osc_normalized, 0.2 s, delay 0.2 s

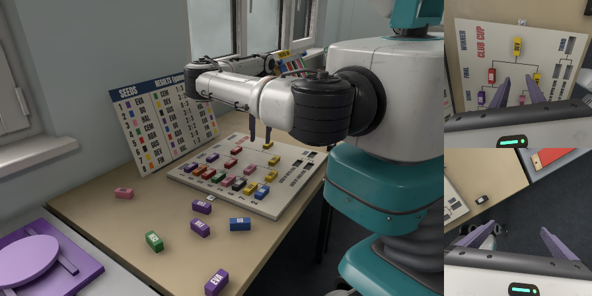R 340 -419 175, 0 0 -100, -20 -98 0, 128. L 494 26 83, 1 0 -100, -77 -64 -1, 43. Base. Camera -248 570 488, 80 -42 -43, -48 -88 -4

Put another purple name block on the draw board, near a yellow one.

[0.000, 0.000, 0.000, 0.000, 0.000, 0.000, -1.00, -0.193, 0.289, 0.008, -0.005, -0.003, 0.250, 0.33, 0.000, 0.000, 0.000]
